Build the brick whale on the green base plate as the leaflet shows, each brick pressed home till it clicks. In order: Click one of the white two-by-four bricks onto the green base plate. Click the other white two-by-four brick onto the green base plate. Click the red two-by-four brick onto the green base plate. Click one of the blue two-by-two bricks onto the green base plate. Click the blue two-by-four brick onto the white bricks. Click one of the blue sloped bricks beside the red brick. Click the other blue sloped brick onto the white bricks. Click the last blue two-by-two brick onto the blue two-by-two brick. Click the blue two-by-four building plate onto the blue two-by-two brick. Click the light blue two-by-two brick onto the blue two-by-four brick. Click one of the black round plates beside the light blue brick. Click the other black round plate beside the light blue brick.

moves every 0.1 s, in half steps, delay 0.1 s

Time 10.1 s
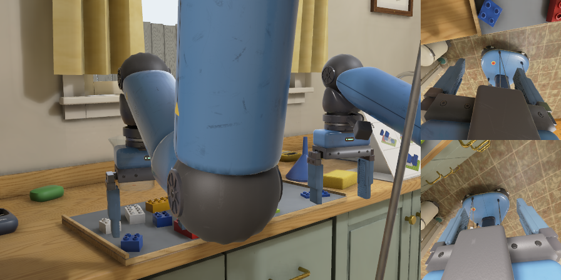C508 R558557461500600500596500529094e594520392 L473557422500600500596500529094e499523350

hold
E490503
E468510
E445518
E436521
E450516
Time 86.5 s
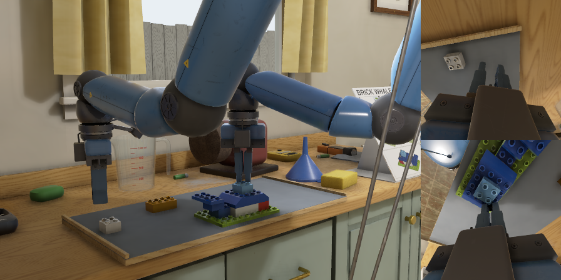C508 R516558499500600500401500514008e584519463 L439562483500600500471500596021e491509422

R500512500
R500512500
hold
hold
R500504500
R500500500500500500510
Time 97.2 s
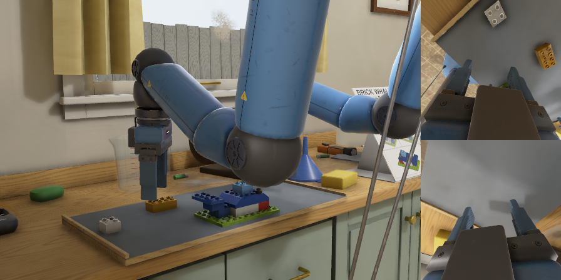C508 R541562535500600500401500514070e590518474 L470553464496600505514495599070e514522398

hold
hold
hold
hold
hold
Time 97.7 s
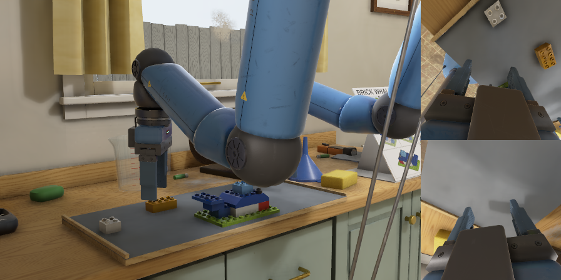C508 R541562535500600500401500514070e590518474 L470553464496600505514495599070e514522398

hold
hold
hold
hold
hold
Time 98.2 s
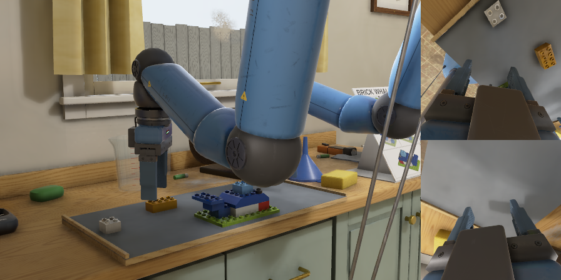C508 R541562535500600500401500514070e590518474 L470553464496600505514495599070e514522398

done
